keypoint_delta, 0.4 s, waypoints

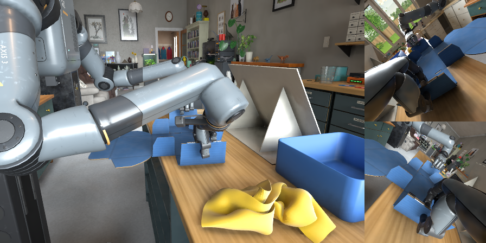R 51 247 588, -2 97 26, -10 -26 96, 1, tips 18 25 109, 24 42 100, 6 44 72, -13 41 65. L 4 246 952, 4 97 -25, -17 26 95, 0, tips 18 -28 108, 24 -43 103, 6 -44 71, -13 -41 63. Base. Camera 1096, 0 27 96, 100 1 0

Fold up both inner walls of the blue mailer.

R499499502500499506501501497t503526486i499486491m500500495r500500496 L500500498499502504501499495t503476486i499516487m500500496r500500496 B500500499
